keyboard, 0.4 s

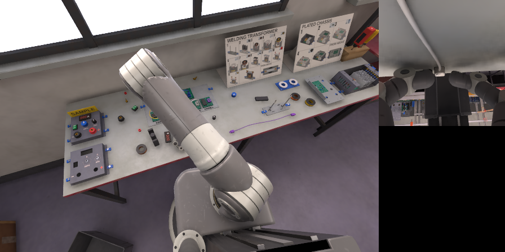R 2 840 346, 25 72 -65, 96 -9 27, 18, tips 0 -22 158, 30 123 159, 0 20 160, -30 122 159. Base. Camera 853, 0 87 50, 100 0 0

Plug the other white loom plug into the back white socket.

> a1 f1 s2 q1 index 0 4 -4
